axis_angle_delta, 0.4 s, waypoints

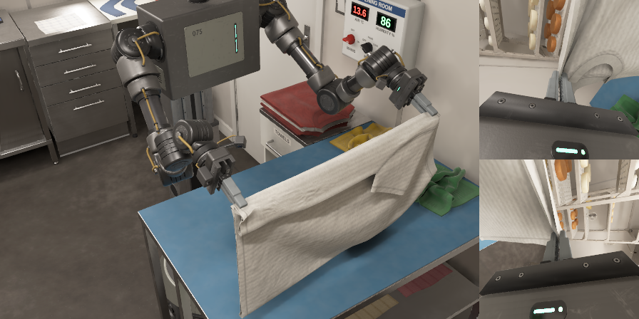R 742 -333 1238, 92 -1 -39, 39 0 92, 4. L 749 291 1240, 92 -2 -39, -39 1 -92, 5. Base. Camera 1455 -796 1959, -68 45 -58, 57 82 -4

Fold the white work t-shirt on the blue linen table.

right position: 0.8 -0.6 4.0; rotation: 0.04 -0.99 -0.14 5.8; gripper: 0.0
left position: 2.2 -0.3 4.0; rotation: -0.01 -0.99 -0.12 5.7; gripper: 0.2
base: 0.0 0.0 0.0
